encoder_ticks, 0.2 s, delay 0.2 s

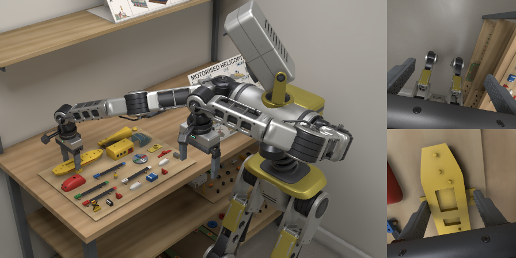R joints 90 27 121 40 66 71 -63, 443 -610 31, 0 0 -100, 0 -100 0, 68. L joints 119 13 -90 85 117 -98 74, 402 3 323, 0 0 -100, 0 -100 0, 110. Torso joints 385. Base. Camera 1273 812 1200, -61 -58 -54, -70 72 2
3069,2360,3423,2506,2794,2854,1328,68,3398,2198,1023,3019,3385,929,2893,110,385,0,0,2048

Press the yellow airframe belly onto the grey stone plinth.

3099,2347,3409,2539,2787,2860,1315,68,3399,2198,1024,3019,3385,928,2893,110,384,0,0,2048
